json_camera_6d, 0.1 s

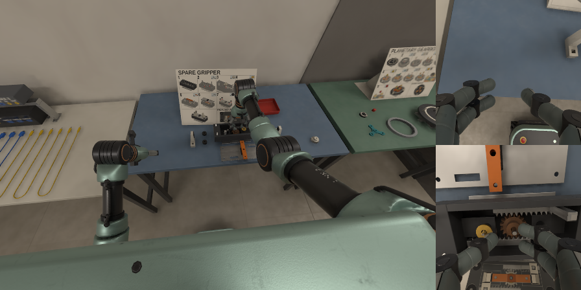R 106 -101 828, 0 54 84, -99 9 -6, 25, tips 0 -21 146, 12 20 147, -12 20 147. L -301 40 668, -5 8 100, 100 -8 6, 31, tips 0 24 145, 12 -24 146, -12 -24 146. Base. Camera 1530, 0 -54 -84
{"right": {"position": [0.106, -0.101, 0.828], "rotation": [0.107, 0.835, -0.540, -0.994, 0.090, -0.058], "gripper": 0.025, "thumb": [0.000, -0.021, 0.146], "index": [0.012, 0.020, 0.147], "middle": [-0.012, 0.020, 0.147]}, "left": {"position": [-0.301, 0.040, 0.668], "rotation": [-0.086, -0.993, 0.076, 0.995, -0.082, 0.055], "gripper": 0.031, "thumb": [0.000, 0.024, 0.145], "index": [0.012, -0.024, 0.146], "middle": [-0.012, -0.024, 0.146]}, "base": [0.000, 0.000, 0.000]}

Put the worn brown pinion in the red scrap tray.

{"right": {"position": [0.099, -0.091, 0.842], "rotation": [0.106, 0.835, -0.540, -0.994, 0.089, -0.058], "gripper": 0.025, "thumb": [0.000, -0.022, 0.146], "index": [0.012, 0.020, 0.147], "middle": [-0.012, 0.020, 0.147]}, "left": {"position": [-0.301, 0.040, 0.668], "rotation": [-0.086, -0.993, 0.076, 0.995, -0.082, 0.055], "gripper": 0.031, "thumb": [0.000, 0.024, 0.145], "index": [0.012, -0.024, 0.146], "middle": [-0.012, -0.024, 0.146]}, "base": [0.000, 0.000, 0.000]}
